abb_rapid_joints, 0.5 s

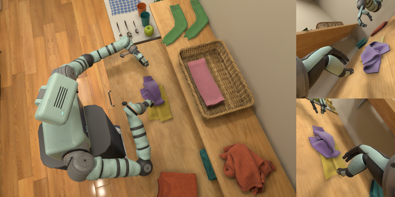R joints 61 27 -53 119 70 -116 96, 435 20 951, 3 1 -100, 91 41 3, 33, tips 13 17 104, 18 62 105, 3 62 105. L joints 20 44 5 72 144 -84 -59, 514 341 886, 33 -58 -74, -37 64 -67, 24, tips 13 -21 104, 18 -58 105, 4 -57 106. Torso joints 248. Base. Camera 358 -400 2130, 8 37 -93, 96 -29 -4
T_ROB_R: MoveAbsJ [61.4,27.2,-52.6,119.1,70.1,-115.5,96.1], vmax, fine, tool0;
T_ROB_R: g_MoveTo 32.5;
T_ROB_R: Set_thumb [12.6,17.0,104.0];
T_ROB_R: Set_index [17.8,62.4,105.1];
T_ROB_R: Set_middle [3.3,61.9,105.0];
T_ROB_L: MoveAbsJ [20.2,44.3,4.7,72.4,143.6,-83.9,-59.2], vmax, fine, tool0;
T_ROB_L: g_MoveTo 24.1;
T_ROB_L: Set_thumb [12.6,-20.8,104.4];
T_ROB_L: Set_index [17.5,-57.8,105.2];
T_ROB_L: Set_middle [3.7,-57.3,105.6];
Set_torso [248.3];
Set_base [0.0,0.0,0.0];

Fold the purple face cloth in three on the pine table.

T_ROB_R: MoveAbsJ [61.3,25.2,-53.6,116.2,67.4,-112.6,93.4], vmax, fine, tool0;
T_ROB_R: g_MoveTo 24.2;
T_ROB_R: Set_thumb [12.6,21.0,104.0];
T_ROB_R: Set_index [17.9,58.4,105.1];
T_ROB_R: Set_middle [3.3,56.9,105.0];
T_ROB_L: MoveAbsJ [19.8,44.5,3.2,75.9,138.7,-79.6,-57.0], vmax, fine, tool0;
T_ROB_L: g_MoveTo 14.3;
T_ROB_L: Set_thumb [12.6,-25.8,104.4];
T_ROB_L: Set_index [17.5,-53.8,105.2];
T_ROB_L: Set_middle [3.7,-51.3,105.6];
Set_base [0.1,0.0,0.0];
